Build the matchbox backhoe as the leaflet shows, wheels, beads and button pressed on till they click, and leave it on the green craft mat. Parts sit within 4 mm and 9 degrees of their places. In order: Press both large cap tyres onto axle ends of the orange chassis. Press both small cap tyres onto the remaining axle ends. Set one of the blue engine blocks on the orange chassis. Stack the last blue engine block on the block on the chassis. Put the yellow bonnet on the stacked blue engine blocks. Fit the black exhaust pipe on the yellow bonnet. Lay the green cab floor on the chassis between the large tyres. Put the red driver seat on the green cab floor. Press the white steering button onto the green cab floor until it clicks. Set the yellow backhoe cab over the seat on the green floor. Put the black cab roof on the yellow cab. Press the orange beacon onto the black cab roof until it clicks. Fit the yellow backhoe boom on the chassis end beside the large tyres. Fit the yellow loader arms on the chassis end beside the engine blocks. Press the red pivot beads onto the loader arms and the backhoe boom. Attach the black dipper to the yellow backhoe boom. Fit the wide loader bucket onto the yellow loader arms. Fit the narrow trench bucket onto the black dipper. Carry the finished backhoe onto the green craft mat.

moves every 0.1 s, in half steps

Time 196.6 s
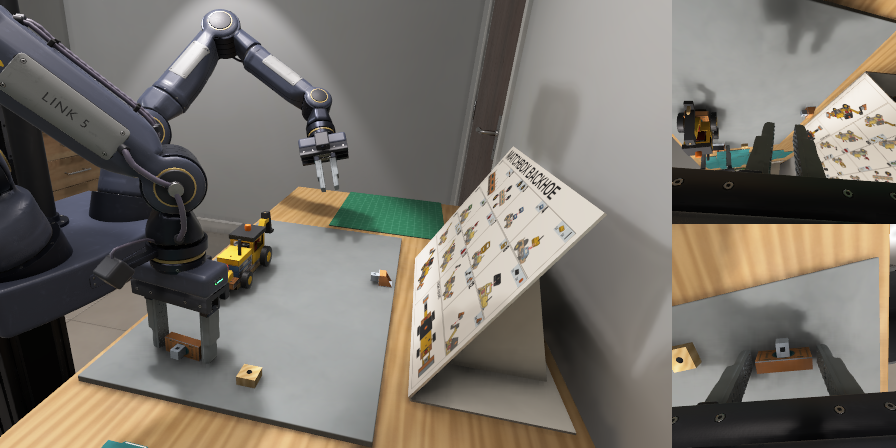C521 R455595357500600500406500534063e401485333 L500567465519571432597477504019e426487531

hold
R498498499500500500497
hold
R498498499501500498497
hold
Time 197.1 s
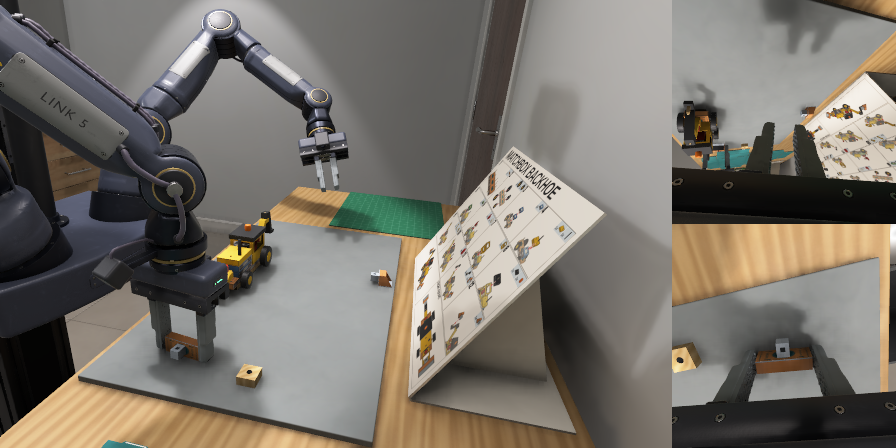C521 R455595357500600500406500534056e400485333 L500567465519571432597477504019e426487531

R498498499500498500497
hold
R497500501500500500497
R497500501
R498498499
hold
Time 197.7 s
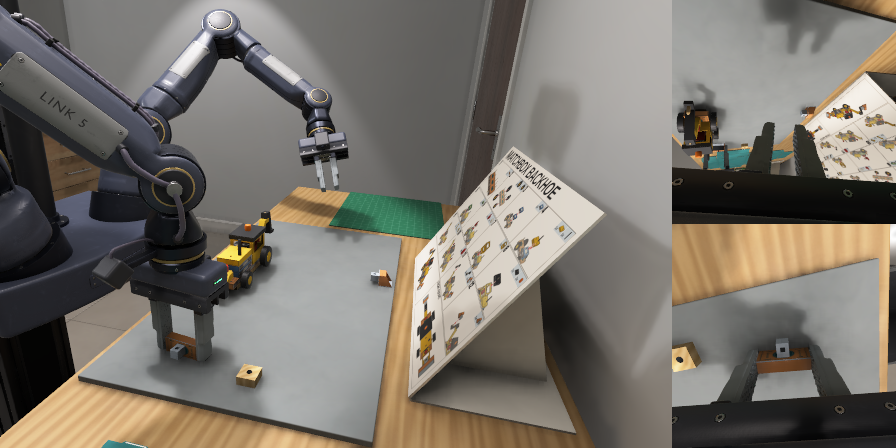C521 R455595357500600500406500533051e400485333 L500567465519571432597477504019e426487531

R498494499
R498492499
hold
hold
R499498502
hold
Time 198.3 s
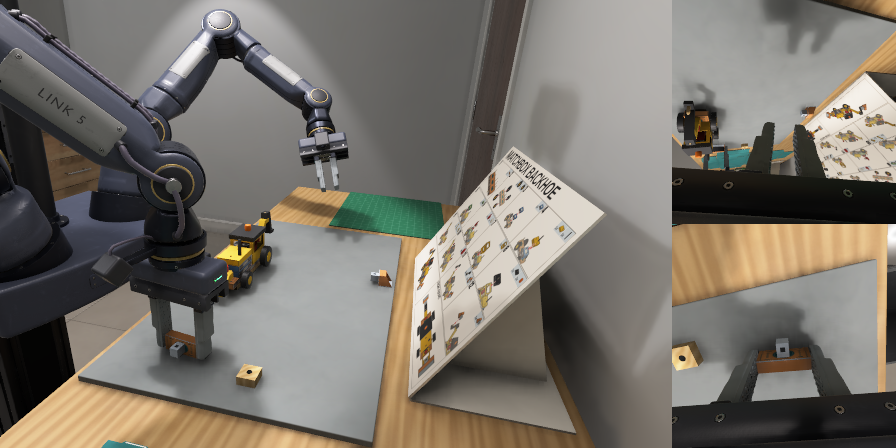C521 R455594357500600500406500534051e400485333 L500567465519571432597477504019e426487531

hold
hold
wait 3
R498490499 L503500492502494505518
R497478501500502500500 L508504482505488510500
R498468506500512500500 L515512463509478522500
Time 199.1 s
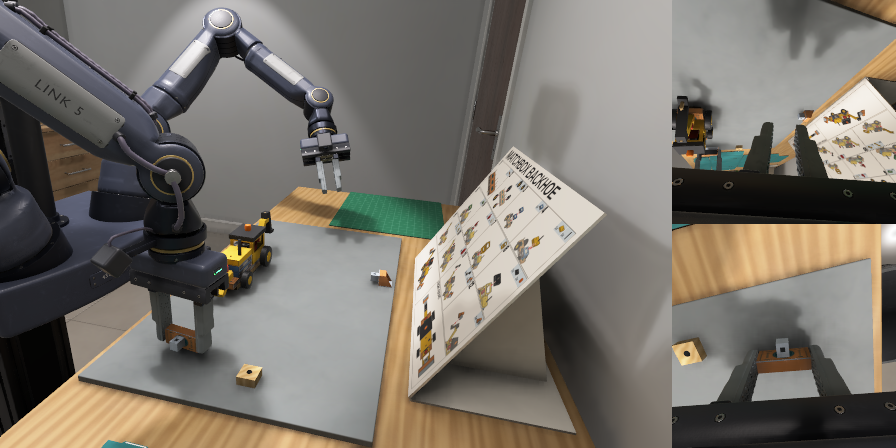C521 R455591357500600500406500535051e399484334 L502568462519573435598483510029e427486529

R500462513500524500500 L525520447514468532500
R500460519500542500500 L532524433520458541500
R498464525500560500500 L537528424523448544500
R498478523500564500500 L538528422524442540500
R499492521502564501500 L537528420525440538500
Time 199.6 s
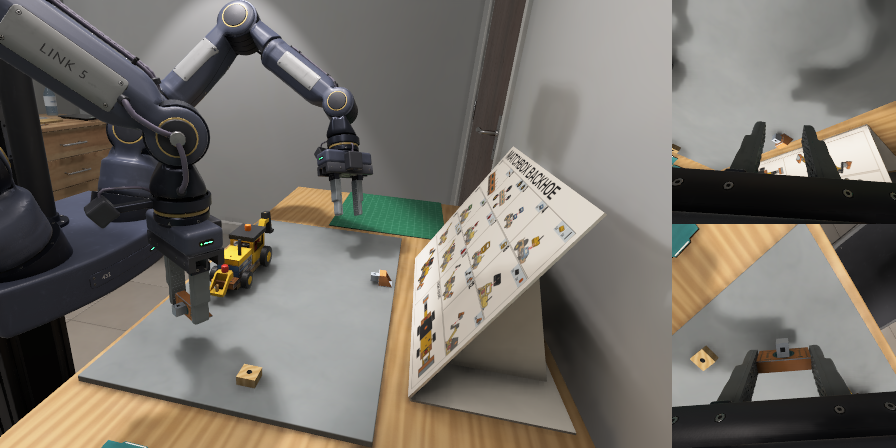C521 R455583363500600500433500574051e396478340 L512575443512590458584513552037e443484505

R500498523502574501500 L537528418526438535500
R499500527502586501500e511494517 L538530416527436531500
R498500529502590501500e511494517 L537528420529436525500
R498498531502592501500e512492521 L537528420528434523500
R498498529500590500500e510492525 L533524431526442516500
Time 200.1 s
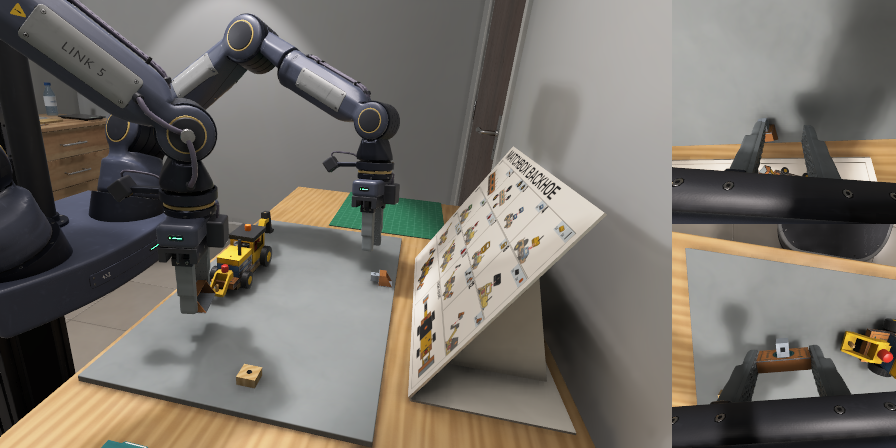C521 R455583370500600501507499600051e398476345 L523584421503599488536510593037e456495469

R500498530500592500500 L529522440523450512500
R500498530502590501500 L521514459515466505500
R498498529502588501500 L512508479508480501500
R497498533501592503500 L503502491504490499500
R500500532501594503500
